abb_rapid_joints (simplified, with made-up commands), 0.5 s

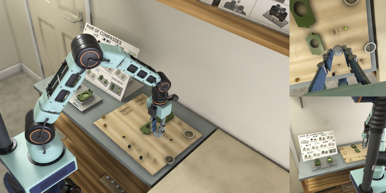R joints 28 29 6 103 -4 48 -20, 476 -193 84, 0 0 -100, 0 -100 0, 32. Torso joints 352. Base. Camera -271 -859 1147, 53 54 -65, 72 -69 2
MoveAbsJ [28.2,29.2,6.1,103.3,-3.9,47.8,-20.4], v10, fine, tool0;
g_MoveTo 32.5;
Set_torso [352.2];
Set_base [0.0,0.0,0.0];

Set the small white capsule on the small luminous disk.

MoveAbsJ [18.1,21.0,8.1,111.8,-4.1,47.9,-8.4], v300, fine, tool0;
g_MoveTo 24.9;
Set_base [-0.1,-0.1,0.0];
